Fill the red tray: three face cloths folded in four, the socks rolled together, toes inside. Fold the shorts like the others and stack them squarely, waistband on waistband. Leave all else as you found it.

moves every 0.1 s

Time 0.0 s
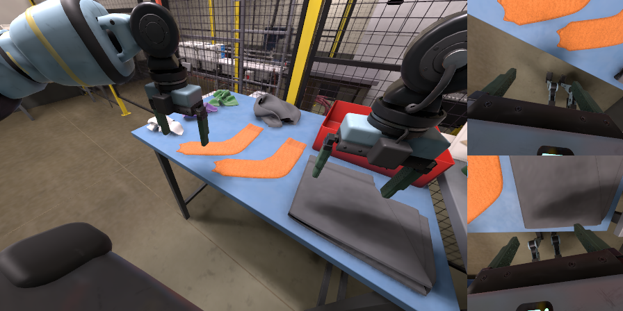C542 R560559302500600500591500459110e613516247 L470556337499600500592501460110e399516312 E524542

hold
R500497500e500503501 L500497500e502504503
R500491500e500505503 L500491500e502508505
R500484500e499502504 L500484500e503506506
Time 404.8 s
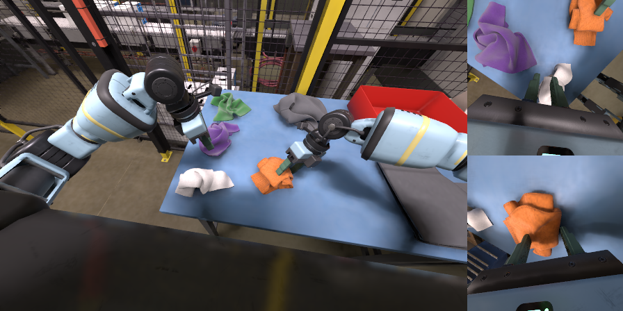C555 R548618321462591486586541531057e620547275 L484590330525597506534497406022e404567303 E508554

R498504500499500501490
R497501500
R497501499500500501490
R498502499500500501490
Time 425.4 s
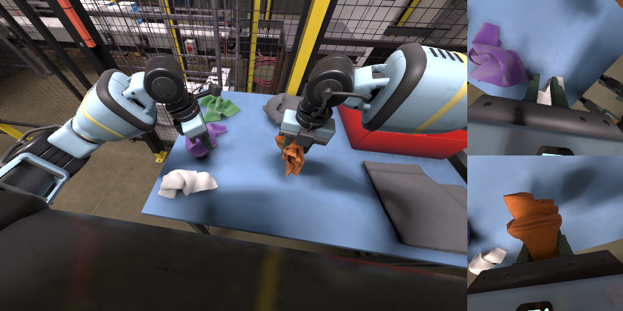C555 R546590322500600500595500469036e612530282 L484590330525597506533497406022e404567303 E508554

B501494500
B502493500
B502492500
B502491500
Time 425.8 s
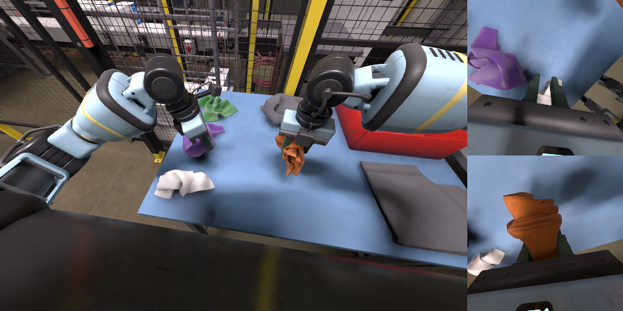C555 R546590322500600500595500469036e612530282 L484590330525597506533497406022e404567303 E508554

B502491500
B502491500
B503490500
B503490499
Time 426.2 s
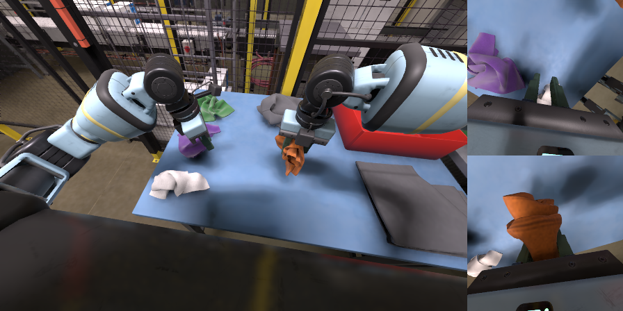C555 R546590322500600500595500469036e612530282 L484590330525597506534497406022e404567303 E508554

B502490499
B502491500
B502492501
B502492500
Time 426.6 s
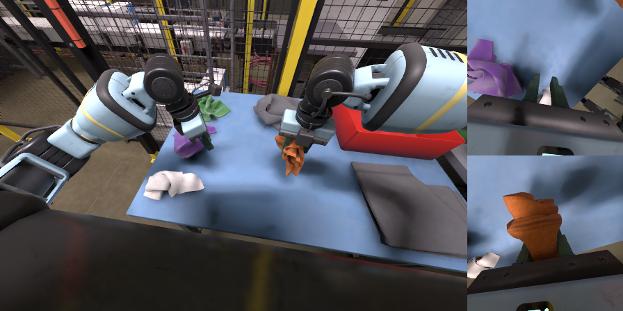C555 R546590322500600500595500469036e612530282 L484590330525597506534497406022e404567303 E508554

B502493500
B502494500
B501495500
B501497500
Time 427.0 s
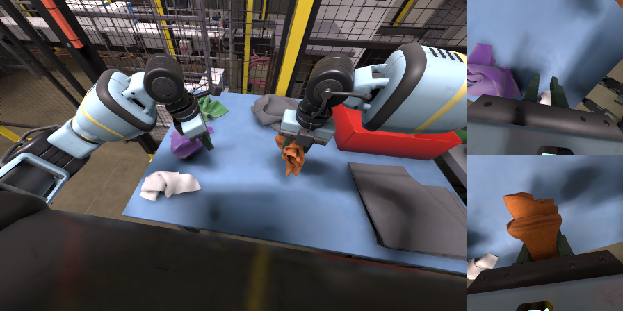C555 R546590322500600500595500469036e612530282 L484590330525597506534497406022e404567302 E508554

B500498500
hold
hold
B501498500
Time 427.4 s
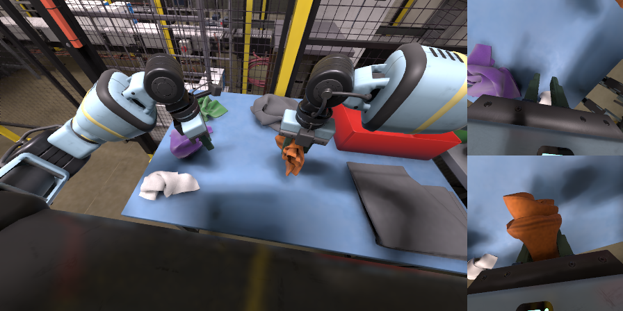C555 R546590322500600500595500469036e612530282 L484590330525597506534497406022e404567303 E508554

B501496500
B502495500
B502494500
B502493500
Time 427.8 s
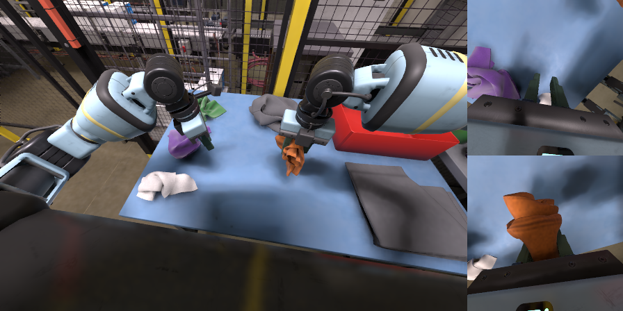C555 R546590322500600500595500469036e612530282 L484590330525597506534497406022e404567303 E508554

B502492500
B502491500
B502490500
B502490500
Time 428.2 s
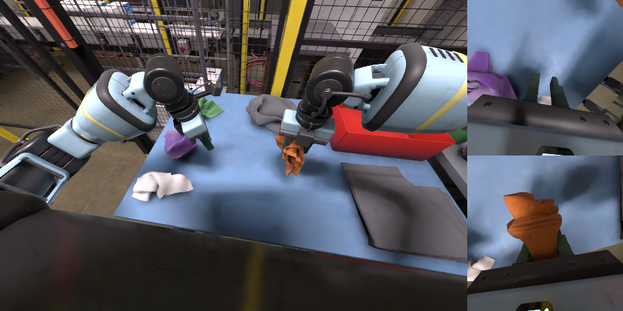C555 R546590322500600500595500469036e612530282 L484590330525597506534497406022e404567303 E508554

B502490500
B503490500
B503491500
B502491500
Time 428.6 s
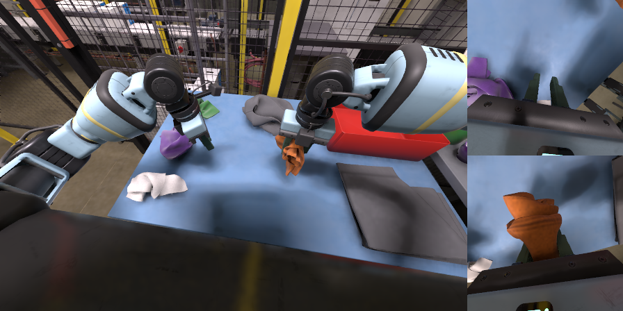C555 R546590322500600500595500469036e612530282 L484590330525597506534497406022e404567303 E508554

B502491500
B502492500
B501494499
B501495500
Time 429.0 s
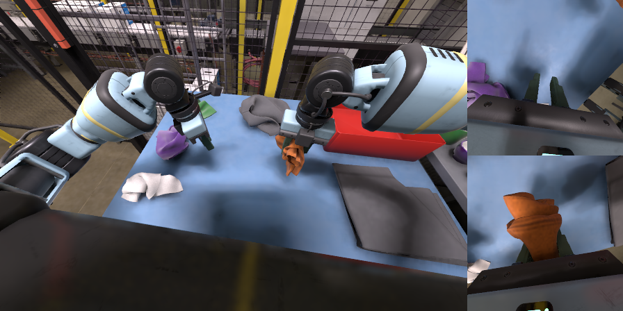C555 R546590322500600500595500469036e611530282 L484590330525597506534497406022e403567302 E508554

L499500500 B501496500
B501497500
hold
B501498500
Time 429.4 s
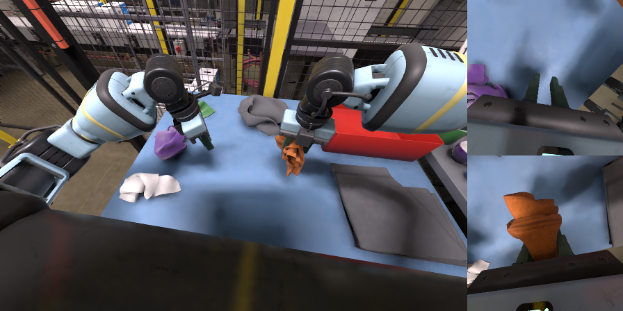C555 R546590322500600500595500469036e612530282 L484590330525597506534497406022e403567302 E508554

B502493500
B503486500
B505479500
B507474500
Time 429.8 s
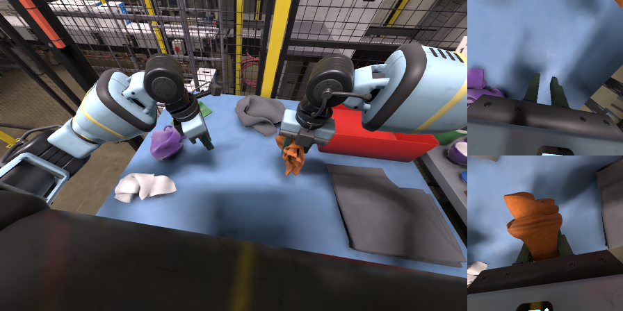C555 R546590322500600500595500469036e612530282 L484590331526597506533497406022e404567303 E509554

B507470500
B508468500
B508467500
B508469499
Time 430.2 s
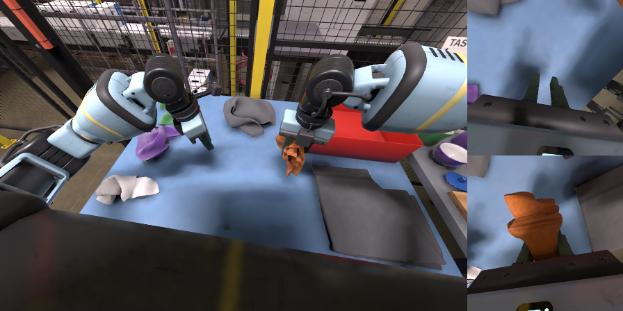C555 R546590322500600500595500469036e612530282 L484590330525597506534497406022e404567303 E508554

B507473499
B505477500
B504483500
B503490500
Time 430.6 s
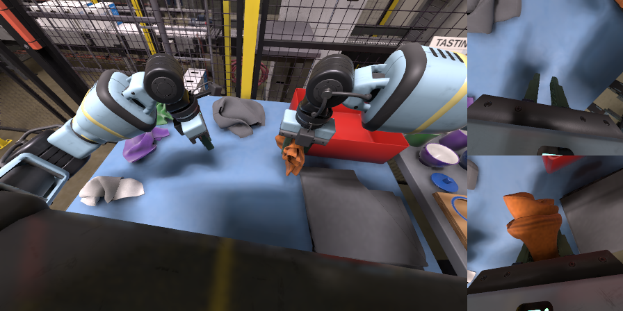C555 R545590322499600500595501469036e611530282 L484590330525597506534497406022e403567303 E508554

hold
hold
hold
hold
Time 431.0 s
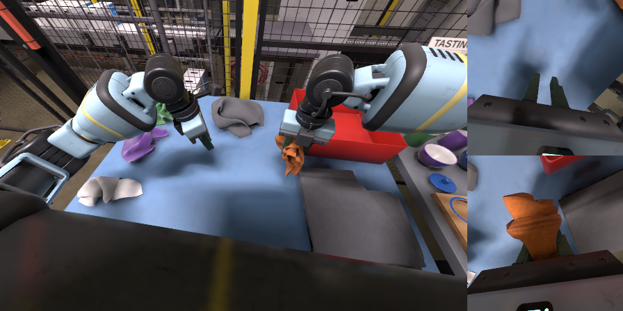C555 R546590322500600500595500469036e612530282 L484590330525597506534497406022e404567303 E508554

hold
hold
hold
hold
E496499
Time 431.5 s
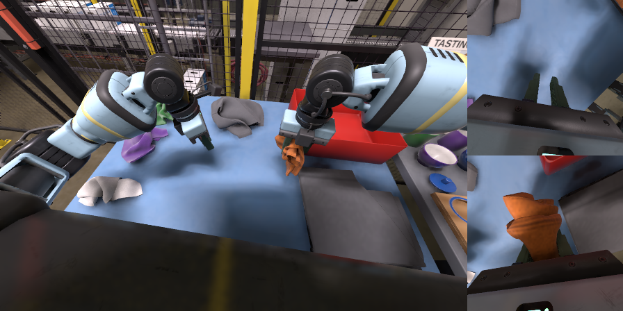C555 R546590322500600500595500469036e612530282 L484590330525597506534497406022e404567303 E508554

E478495
E455491
E443488
E452490
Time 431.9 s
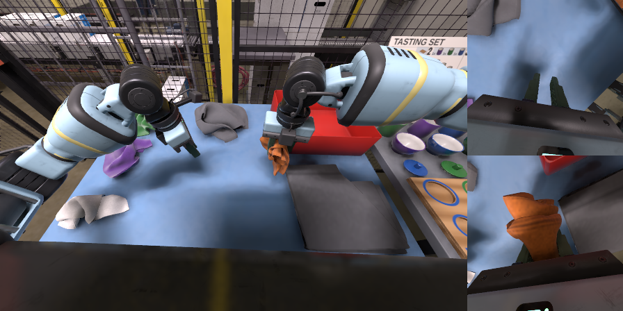C553 R533590326500600500599500483036e604530297 L470590326524597509547497412022e395568287 E500553

hold
hold
hold
hold
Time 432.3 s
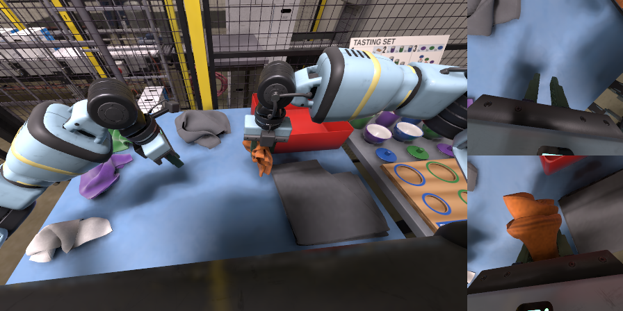C552 R523591328500600500600500493036e597530306 L461591322523597512555497417022e390568275 E494552

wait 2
R501499501500501500500
R509494506502506500500
R518487512503512501500
R522485515503515501500
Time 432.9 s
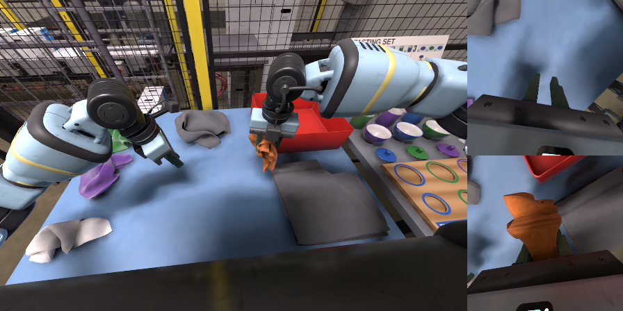C552 R529587332499600503598502481036e601529305 L461591322523597512555497417022e390568275 E494552

R522485515504515501500
R521485515504515501500
R521485515504515501500
R522485515504515501500
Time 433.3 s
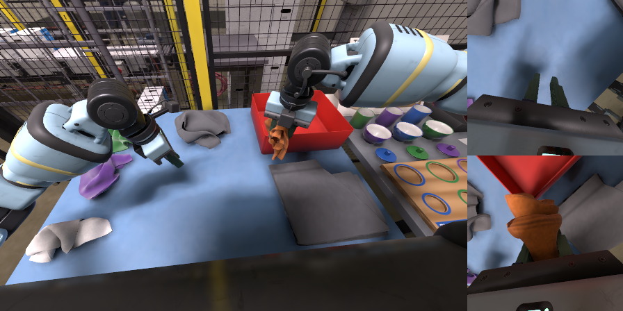C552 R538580339499600509591505459036e608527301 L461591322523597512555497417022e390568275 E494552

R522484515503515501500
R521485515503515501500
R521485515504515501500
R521485515504515500500e508491492
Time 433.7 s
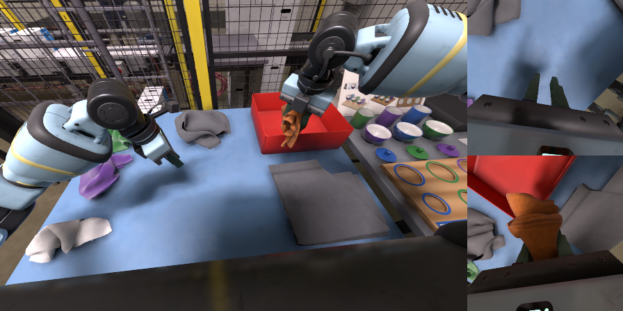C552 R548573345500599515579509439036e613525297 L461591322523597512555497417022e390568275 E494552

R522486516504515501500
R524492523504515503500
R526499530504515504500
R526502533504514505500
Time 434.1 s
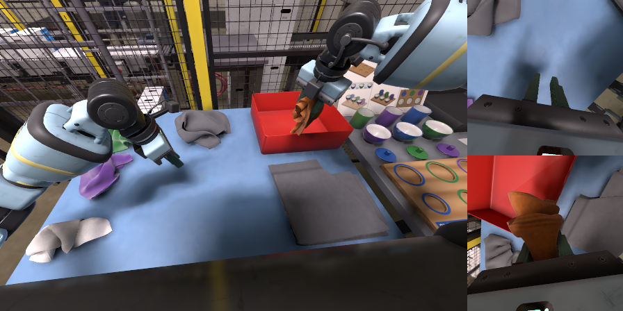C552 R559571356499598520562516424036e616524294 L461591322523597512555497417022e390568275 E494552

R526502533504514505500
R527502533504515505500
R527502533504515505500
R527502533505514505500
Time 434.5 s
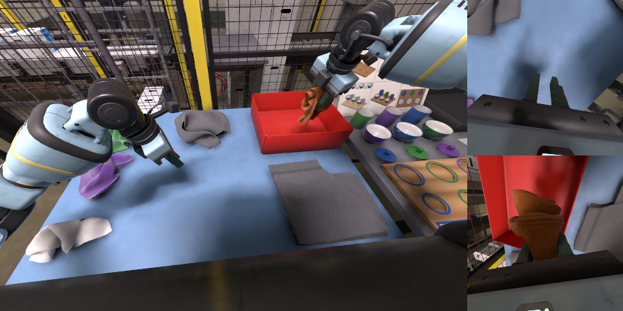C552 R571572371497596527542525413036e617527294 L461591322523597512555497417022e390568275 E494552

R526502533505514505500
R526502533505514505500
R526501533505514505500
R526501533504515505500e490501507
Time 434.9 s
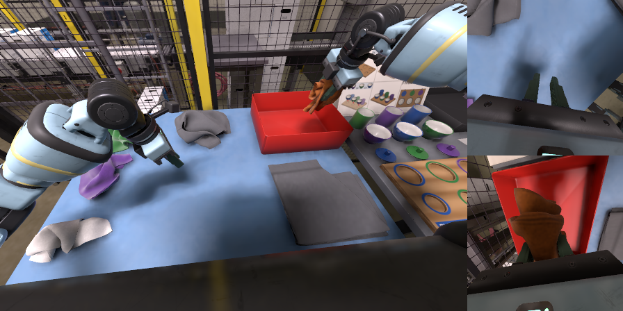C552 R582573385496594534520534408036e616529296 L461591322523597512555497417022e390568275 E494552

R524504531504514505500e488501509
R515516522503508503500
R506530511
R502537506499500499500
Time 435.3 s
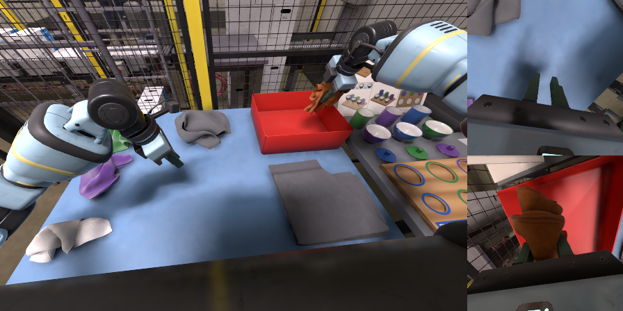C552 R588582394496593536509537407036e612532299 L461591322523597512555497417022e390568275 E494552

R501536505
R500535505499500500500
R501536505
R501536505499500500500
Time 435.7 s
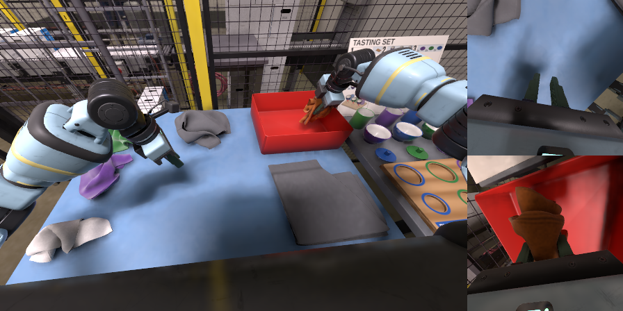C552 R589598396496594535510535407036e608540301 L461591322523597512555497417022e390568275 E494552

R502533505
R501520503
hold
R500499500
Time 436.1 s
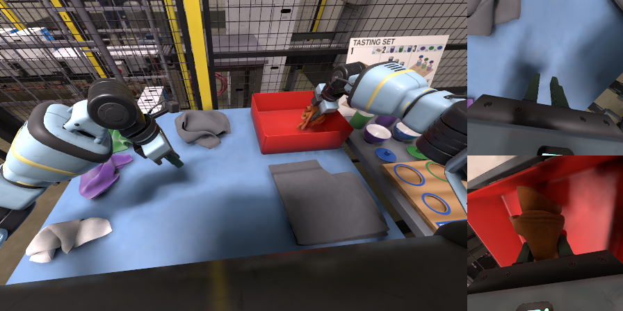C552 R589605397496594534510534407036e605544303 L461591322523597512555497417022e390568275 E494552

hold
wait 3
R499499500
hold
hold
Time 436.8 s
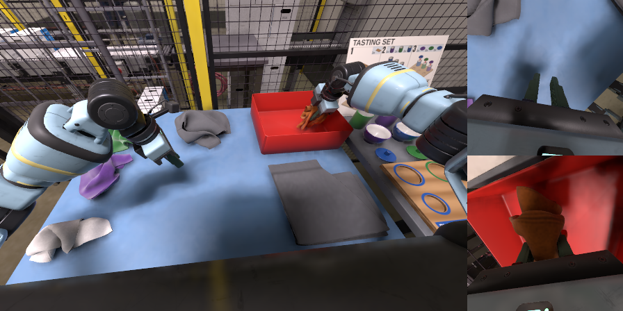C552 R589605397496594534510534407036e605544303 L461591322523597512555497417022e390568275 E494552

hold
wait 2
R500502504502500500500
R499504507504500500500
R499505508504500500500
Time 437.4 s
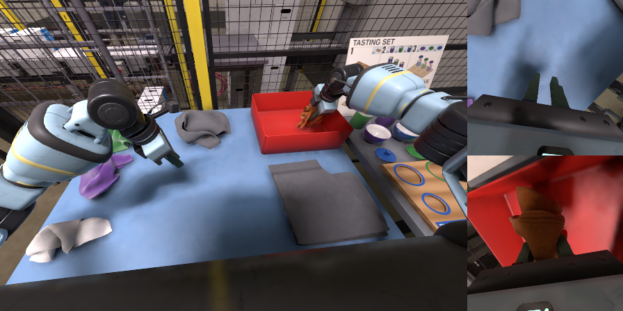C552 R589606399496593538510538408036e605545303 L461591322523597512555497417022e390568275 E494552

R500505507504500501500
R500506503502500500500
R501507498499500500500
R500507496498500500500
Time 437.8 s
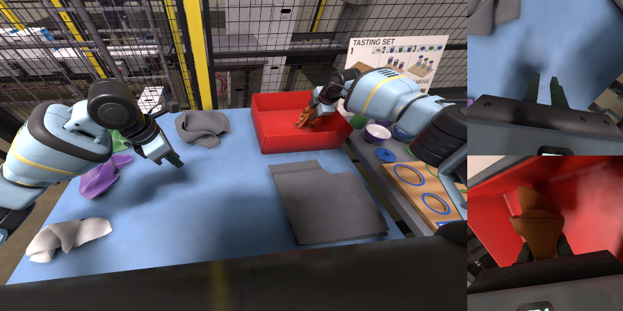C552 R589609400496592539509539408036e604546303 L461591322523597512555497417022e390568275 E494552

R501508495497500500500
R501509492495500499500
R501509488493500499500
R501509487492500499500
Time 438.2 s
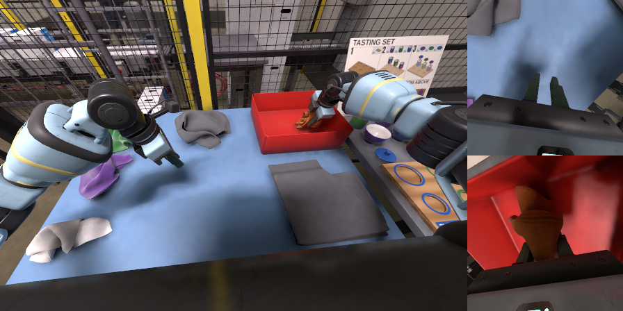C552 R589613396497595531510531405036e603548303 L461591322523597512555497417022e390568275 E494552

R501509488492500499500
R501509490493500499500
R501508491493500499500
R501507492493500500500
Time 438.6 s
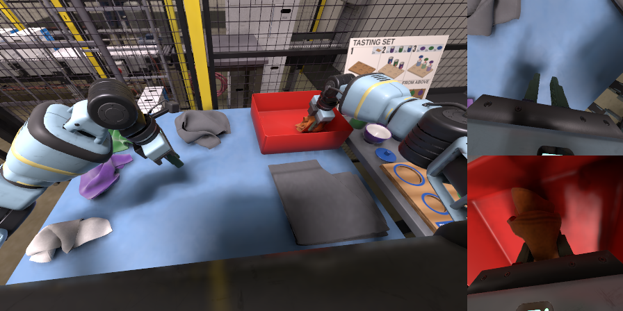C552 R590616391498598520510520403036e601549304 L461591322523597512555497417022e390568275 E494552

R501507492493500500500
R501508492493500499500
R501507492494500499500
R500504495496500499500
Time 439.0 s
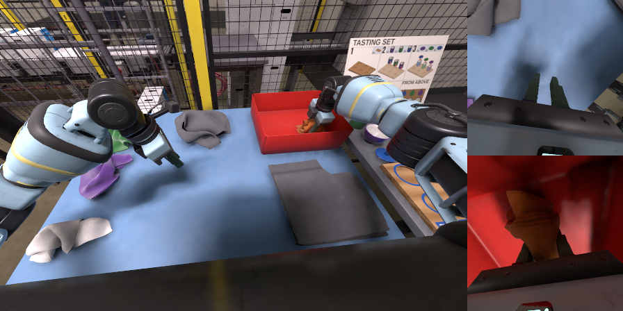C552 R590619388499599511510511401036e596550306 L461591322523597512555497417022e390568275 E494552

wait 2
R500501500
hold
R500502499
hold
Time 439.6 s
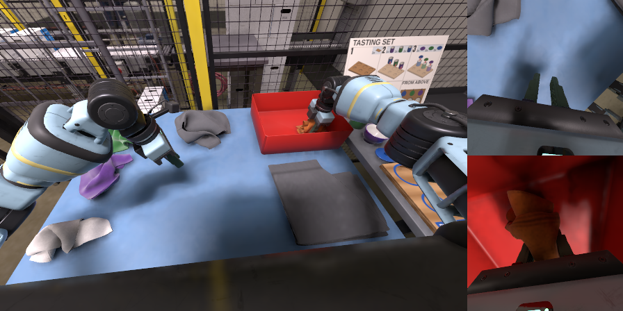C552 R590620388499599511510511401037e596550306 L461591322523597512555497417022e390568275 E494552

hold
hold
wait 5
R500501501500500500508
R500502502500500500514
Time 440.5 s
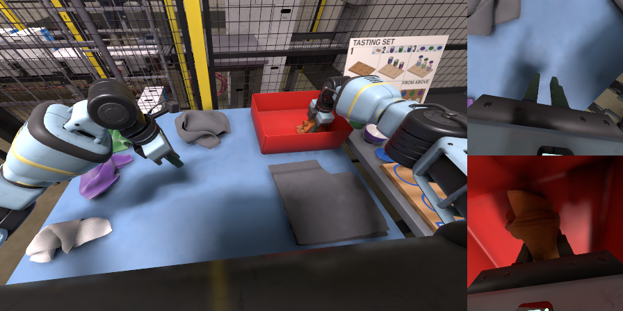C552 R590620388499599511510511401045e596550306 L461591322523597512555497417022e390568276 E494552

R500502502
R499502503500500500510
R499501503
R499500503501500500511
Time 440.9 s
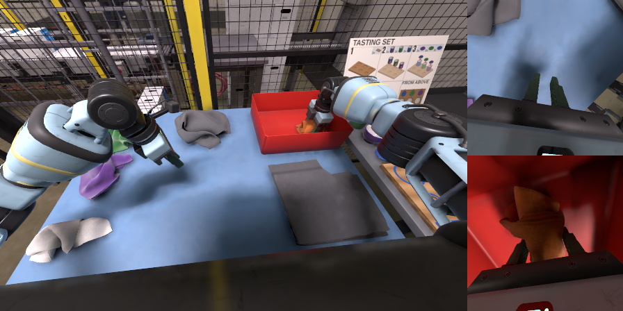C552 R590620389499599511510511401067e593551307 L461591322523597512555497417022e390568275 E494552

R500499504
R500499504501500501510
R499499503501500501500
R500499503501500500511
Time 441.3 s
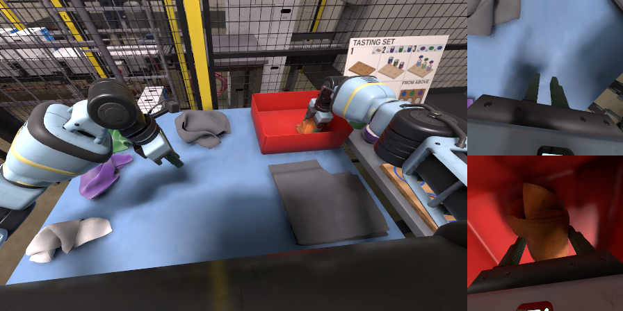C552 R590620390498599512510512401088e591551308 L461591322523597512555497417022e390568275 E494552

R500499504501500500500
R500498504501500500504
R499491501501500500500
R500483499501500500504
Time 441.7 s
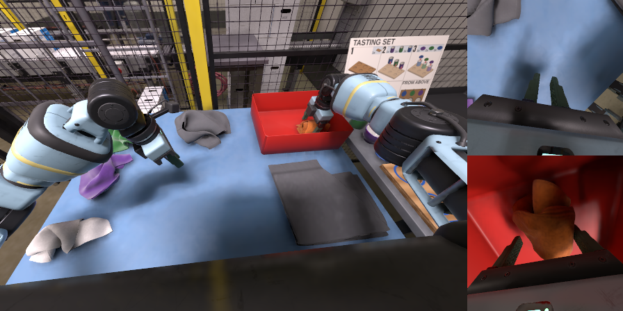C552 R590617391498599514510514402100e591550308 L461591322523597512555497417022e391568275 E494552

R501480498
R500479498500500500490
R499472497501500500500
R498466495502500500489
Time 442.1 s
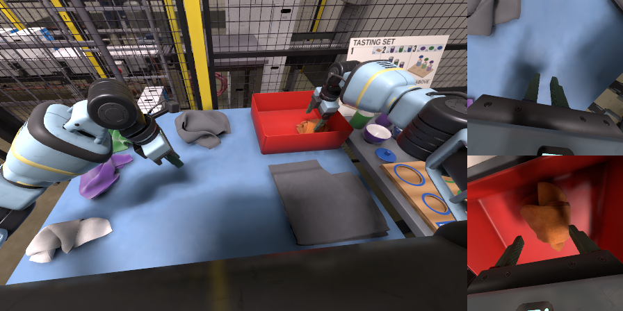C552 R589606390499599516510516402084e598545306 L461591322523597512555496417022e391568275 E494552

R498462494503500500500
R498462494503500501490
R498463495502500501500
R498466495502500500500
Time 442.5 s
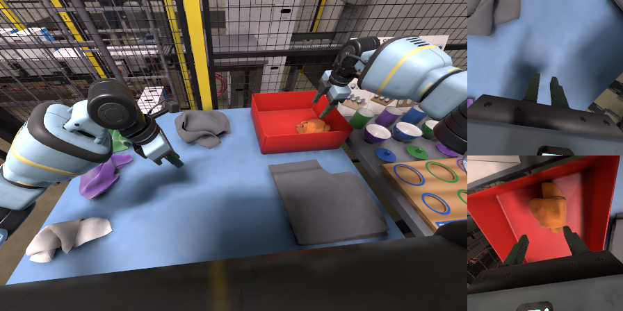C552 R588589388498598520510520403070e606537302 L461591322523597512555497417022e390568275 E494552

R498478497e506486496
hold
hold
hold
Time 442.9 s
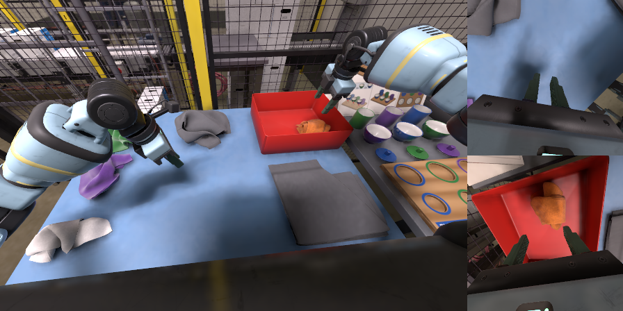C552 R588586387498598521510521403070e608533301 L461591322523597512555497417022e390568275 E494552

E502501
E518503
E545507
E568510
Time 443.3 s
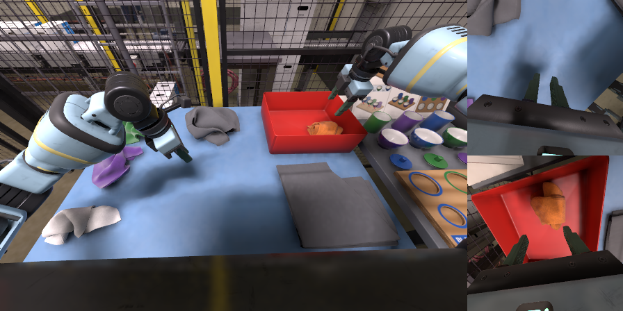C553 R604585378500598521500521402070e614533290 L471590326524597509546497411022e395568288 E501553

E574510
E557508
hold
hold
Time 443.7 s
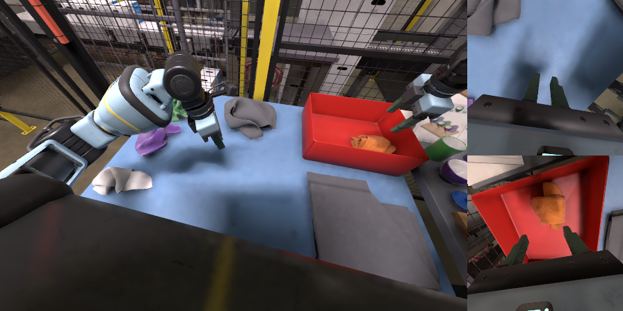C555 R634585351505598520477521405070e624532263 L493590332526597503524497403022e411567312 E514554

hold
hold
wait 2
R490495493502493501500 L484503495500494503504
R479490487503486501500 L468506490499487507507
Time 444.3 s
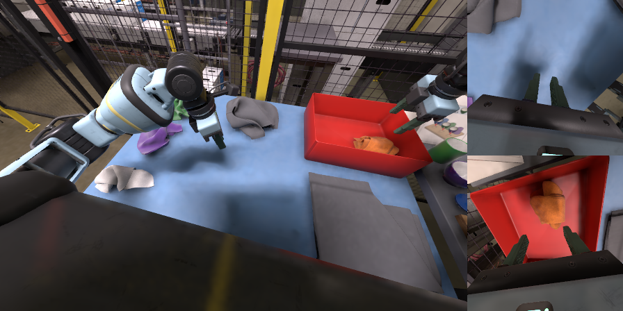C555 R633584349504598521480521404070e626532260 L491590331524597504527497404022e409567311 E514554

R475487484504484501500 L461506487499485508500e470489490
R474488485504484501500 L462507487499486507504e469485490
R475489485504484501500 L463507488499485508500e473490489
R476489485503484502500 L463507488499485508504e476494487
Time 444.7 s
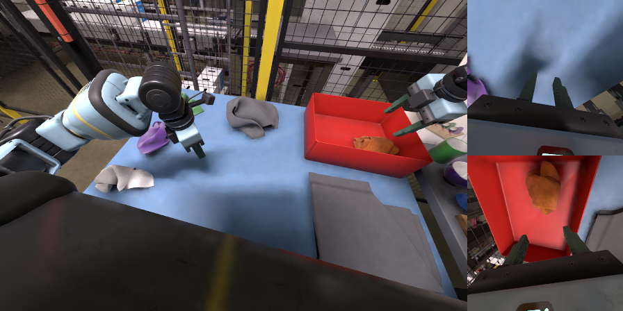C555 R622579342497596527504527404070e632531251 L474593325511599507549500413033e397563307 E514554

R476488485503484502500 L463507488499486508500e474487486
R475489485503484501500 L462507487499486508503e474484486
R475489486503484501500 L462506488499485508500
R476490485504484502500 L464507488499486507500
